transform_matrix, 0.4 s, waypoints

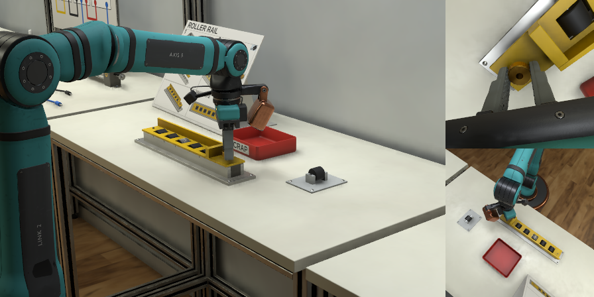R 600 -168 60, 0 0 -100, 88 48 0, 27. Camera -916 -833 602, 87 39 -31, 40 -92 -3
matrix: -0.478 0.879 -0.002 0.600 0.879 0.478 -0.002 -0.168 -0.001 -0.003 -1.000 0.060; gripper: 0.027

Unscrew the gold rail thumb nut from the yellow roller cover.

matrix: -1.000 0.000 0.000 0.599 0.000 1.000 -0.003 -0.167 0.000 -0.003 -1.000 0.059; gripper: 0.000
